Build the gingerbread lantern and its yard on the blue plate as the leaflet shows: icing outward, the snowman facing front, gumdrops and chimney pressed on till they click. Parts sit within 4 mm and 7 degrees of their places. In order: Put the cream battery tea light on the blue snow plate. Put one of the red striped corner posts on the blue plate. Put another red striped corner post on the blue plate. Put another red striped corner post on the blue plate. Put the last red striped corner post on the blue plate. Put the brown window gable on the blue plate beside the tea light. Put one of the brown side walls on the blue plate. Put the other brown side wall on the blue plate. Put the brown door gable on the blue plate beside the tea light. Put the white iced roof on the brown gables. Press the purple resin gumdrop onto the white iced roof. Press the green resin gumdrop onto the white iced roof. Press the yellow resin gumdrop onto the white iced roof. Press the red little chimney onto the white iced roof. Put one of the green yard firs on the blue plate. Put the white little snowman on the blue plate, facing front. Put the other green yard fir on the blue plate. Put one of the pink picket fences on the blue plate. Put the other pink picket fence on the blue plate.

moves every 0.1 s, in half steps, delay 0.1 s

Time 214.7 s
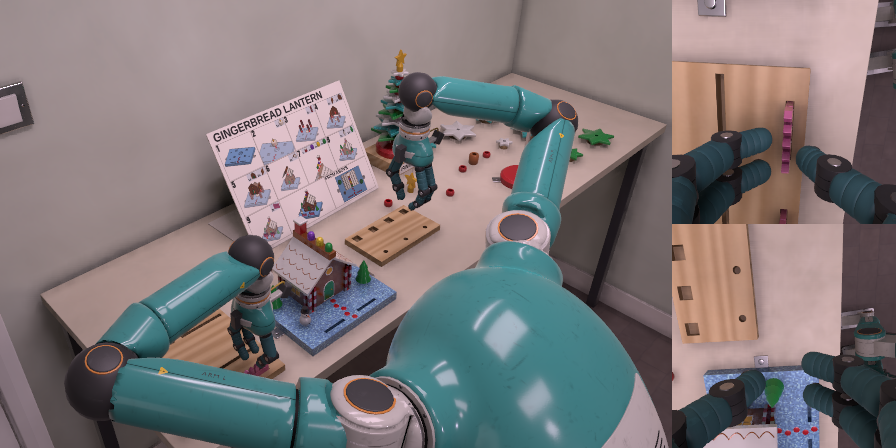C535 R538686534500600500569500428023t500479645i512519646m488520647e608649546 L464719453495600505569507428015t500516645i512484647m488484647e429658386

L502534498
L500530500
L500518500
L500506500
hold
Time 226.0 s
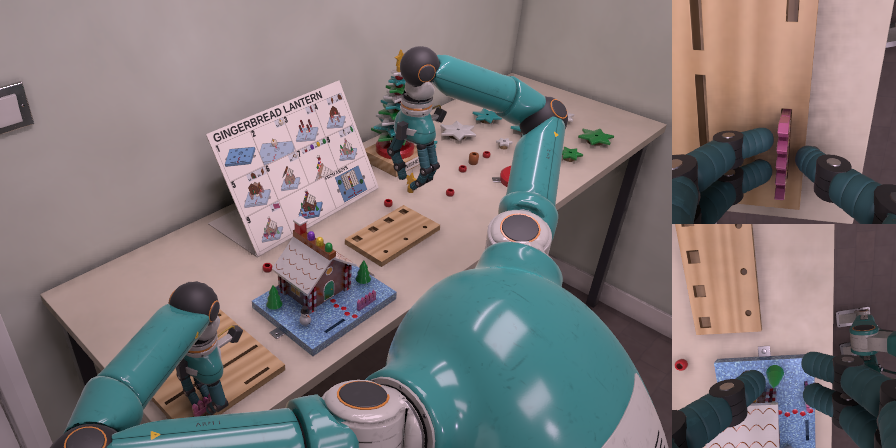C535 R538673534500600500569500428023t500479645i512519646m488520647e603648547 L444726433495600505570507429011t500515645i512487647m488487647e432662358

Lt500496500i500505500m500505500
Lt500496500i500505500m500505500
Lt500501500i500506500m500505500
Lt500497499i500503499m500503499
Lt500490495i500507496m500507496
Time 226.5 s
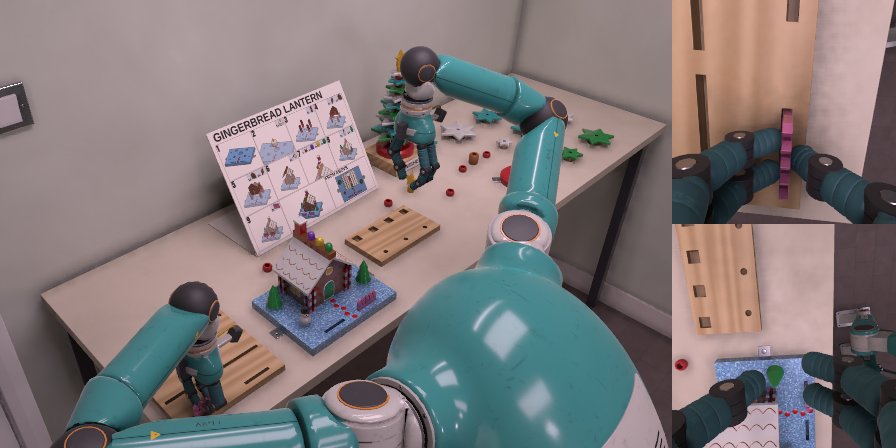C535 R538673534500600500569500428023t500479645i512519646m488520647e603648547 L444726433495600505570507429003t500513646i512492648m488492647e432662358

Lt500483492i500510494m500510494
Lt500483491i500511494m500511494
Lt500484492i500512494
Lt500485493m500512495
hold
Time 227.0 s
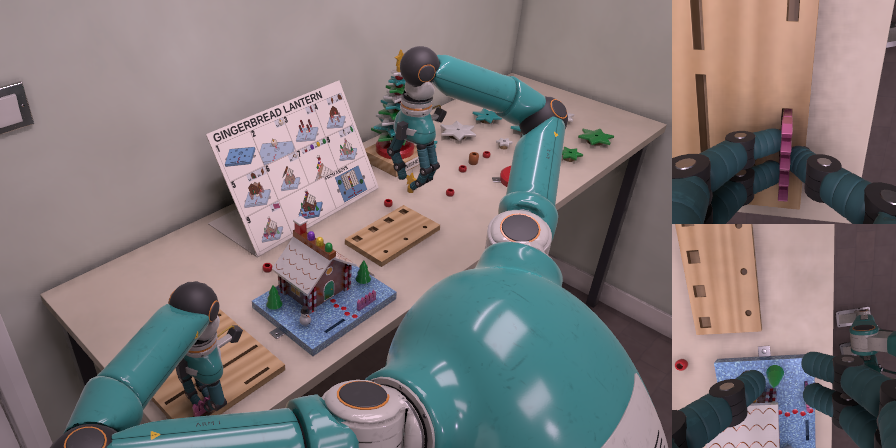C535 R538673534500600500569500428023t500479645i512519646m488520647e603648547 L444726433495600505570507429001t500510644i512492646m488492646e432662358

hold
L500476500
L505452503
L517434515
L533432530
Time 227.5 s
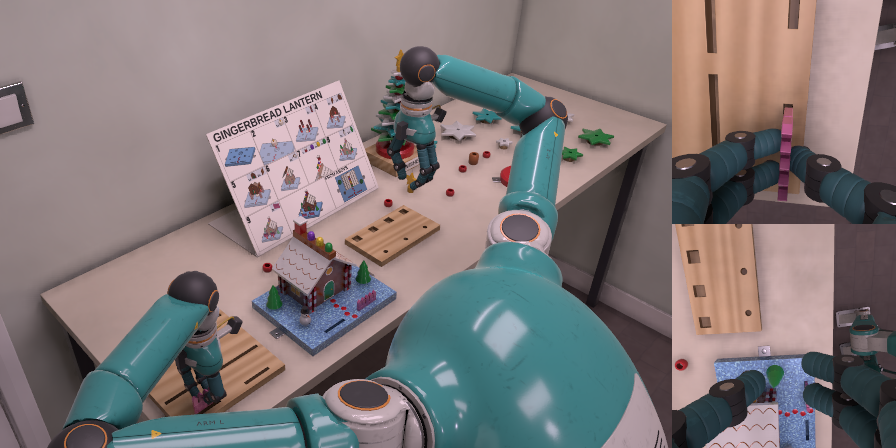C535 R538673534500600500569500428023t500479645i512519646m488520647e603648547 L446718434495600505570507429001t500510644i512492646m488492646e432659359

L553450548
L568474562500500502500e488486590
L575486568e492484602
L575490568
L575492568502500500500
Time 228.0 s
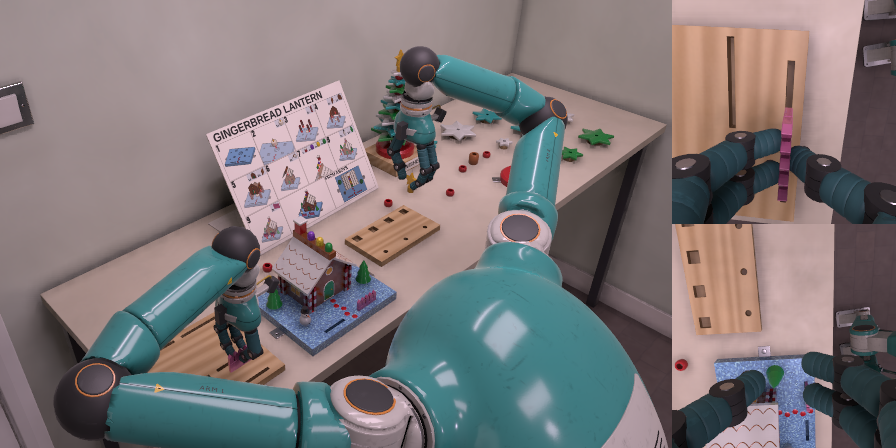C535 R538673534500600500569500428023t500479645i512519646m488520647e603648547 L463710450494600505570508429001t500510644i512492646m488492646e430655383

L575494566
L575492566502500502500
L575492568e529486600
L575492568e539482598
L575494566
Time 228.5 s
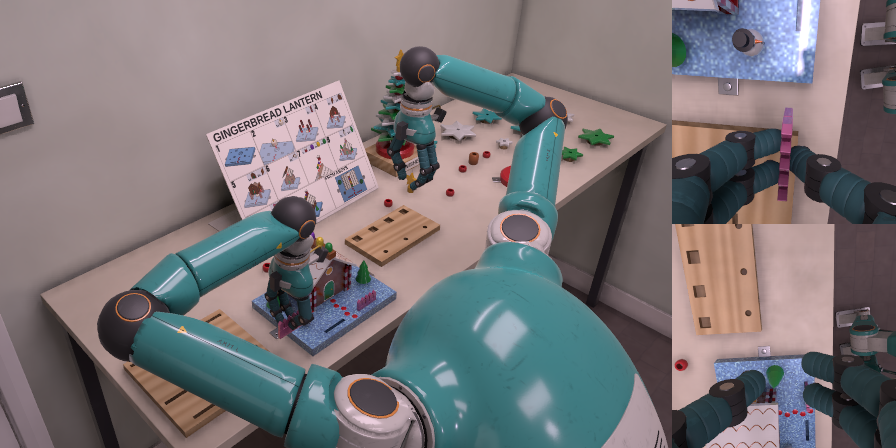C535 R538673534500600500569500428023t500479645i512519646m488520647e603648547 L483708468493600506570509429001t500510644i512492646m488492646e436652411

L573500567502500502500
L568510563
L556530552
L538550535
L520556518
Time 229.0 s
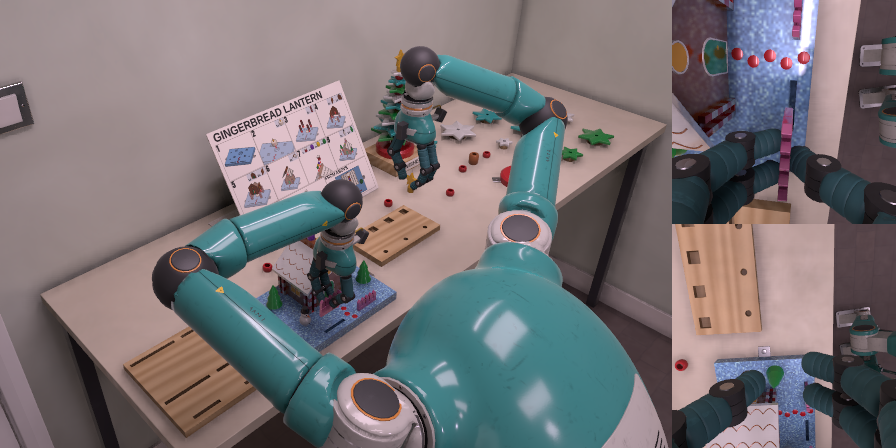C535 R538673534500600500569500428023t500479645i512519646m488520647e603648547 L499713483492599507570510429001t500510644i512492646m488492646e448655430

L507550505
L502530500
hold
hold
L498500500
L496504501500500498500
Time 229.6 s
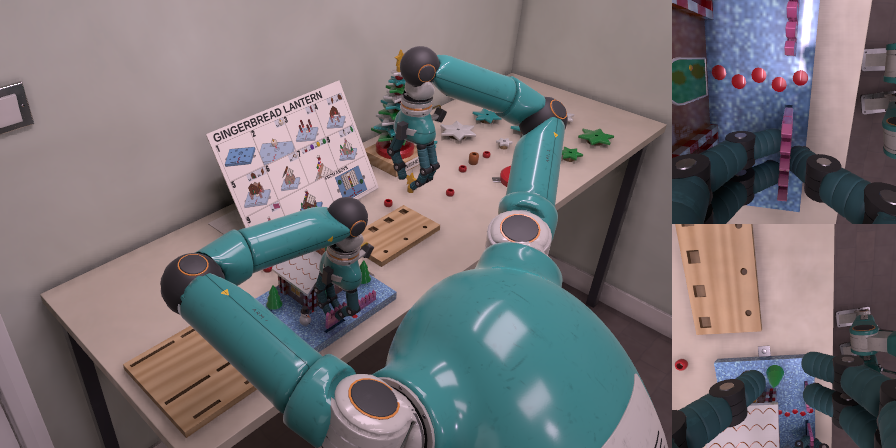C535 R538673534500600500569500428023t500479645i512519646m488520647e603648547 L500720484492599507570510429001t500510644i512492646m488492646e448659432

L496508503497500496500
L498510502495498497500
L500510500
L498510500
L498512500
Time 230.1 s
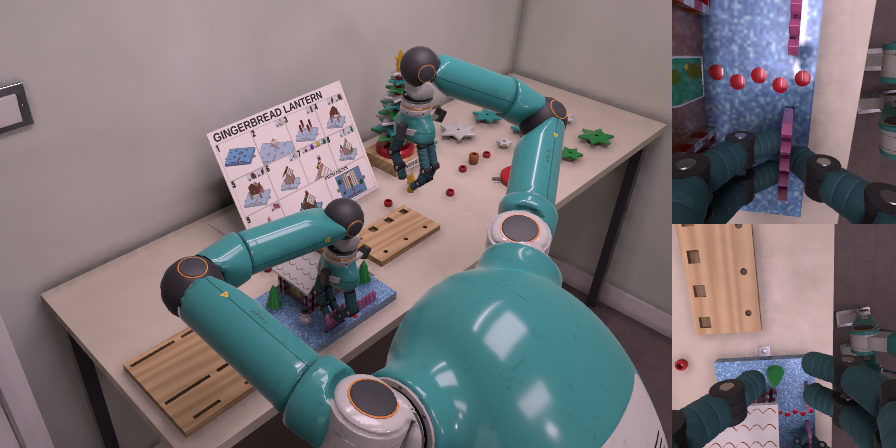C535 R538673534500600500569500428023t500479645i512519646m488520647e603648547 L499722484494600505570508429001t500510644i512492646m488492646e447661432

L500512500
L500510500
L500510500
L500512500
L500512500
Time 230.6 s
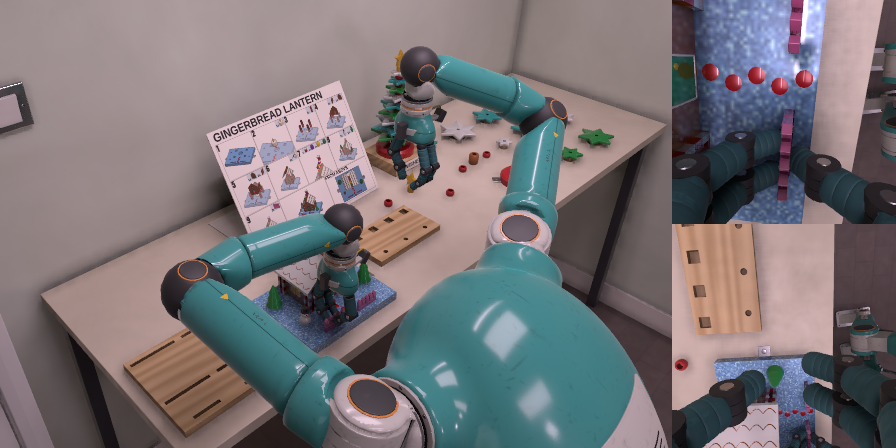C535 R538673534500600500569500428023t500479645i512519646m488520647e603648547 L499725484494600505570508429001t500510644i512492646m488492646e447662432

L500510500
hold
L500500500
hold
hold
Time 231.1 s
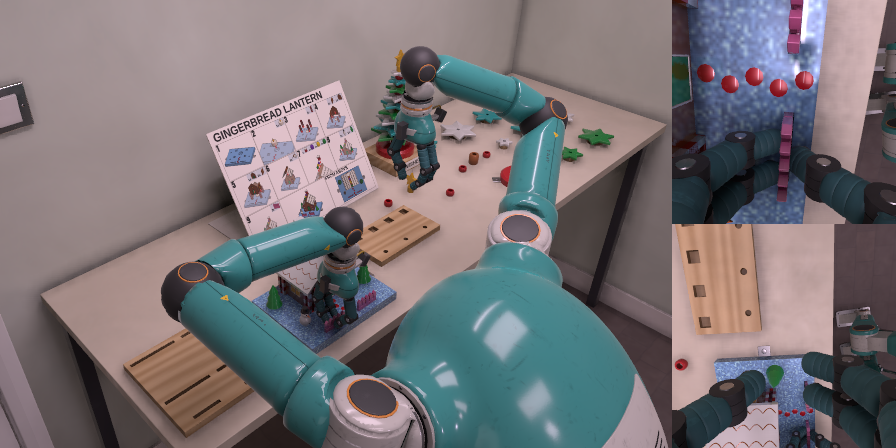C535 R538673534500600500569500428023t500479645i512519646m488520647e603648547 L499726484494600505570508429000t500510644i512492646m488492646e447663432

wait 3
Lt500491496i500507497m500508497
L500500500t500498500i500501500m500501500
Lt500501500i500499500m500499500
L500500500t500503500i500498500m500498500
Lt500504499i500497499m500497499
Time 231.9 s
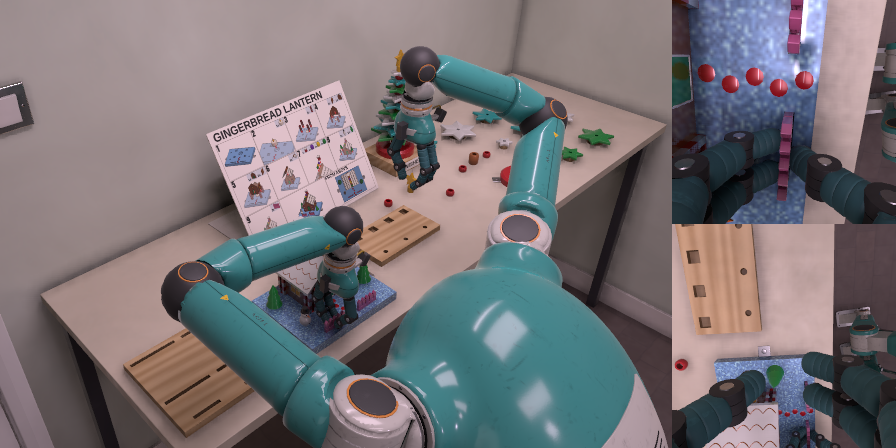C535 R538673534500600500569500428023t500479645i512519646m488520647e603648547 L499726484494600505570508429004t500511645i512491647m488490647e447663432

Li500497500m500497500
Lt500502500i500496500m500496500
Lt500501501i500496500m500496500
L500498500t500501501i500497500
L500496500
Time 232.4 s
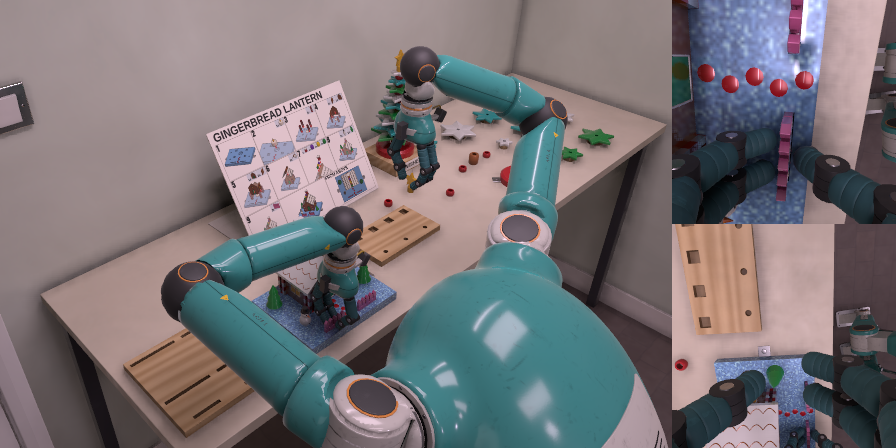C535 R538673534500600500569500428023t500479645i512519646m488520647e603648547 L499726484494600505570508429012t500515645i512486646m488486646e447663432

L500486500t500501500
L500468500
L500448500t500508500i500493500m500493500
L500426500t500513500i500487500m500487500
L500412500
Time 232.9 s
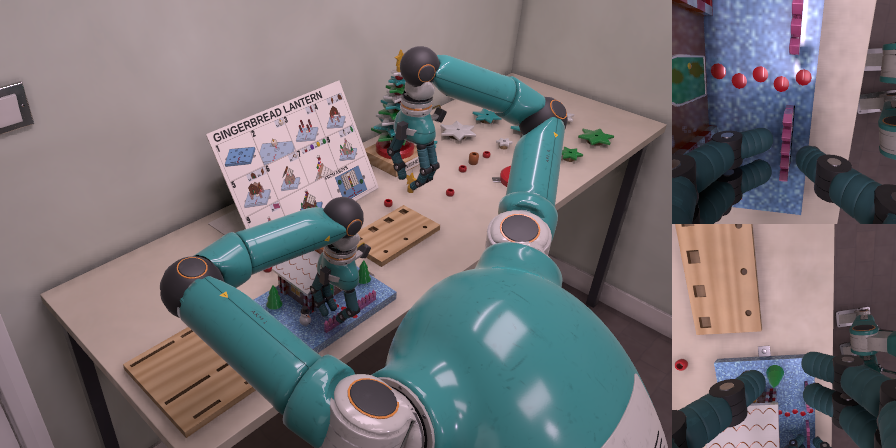C535 R538673534500600500569500428023t500479645i512519646m488520647e603648547 L499717484494600505570508429021t500520645i512482646m488482646e448657431

L500406498
L493406493500500498500
L478412480498500498500
L461424467497500496500
L445448452497500496500e467480439
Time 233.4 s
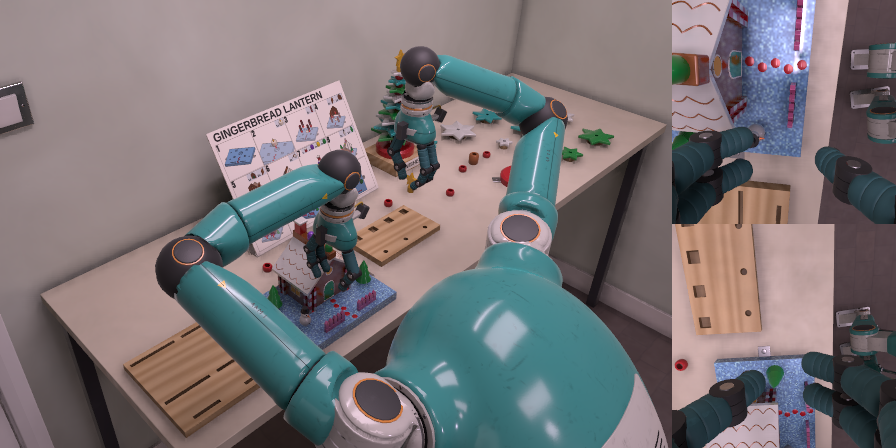C535 R538673534500600500569500428023t500479645i512519646m488520647e603648547 L496693481495600505570507429040t500529645i512472646m488472646e446646425

L433468444495500495500e461490430
L429482441495500495500
L436490446495500495500
L448494456495500497500
L463496469
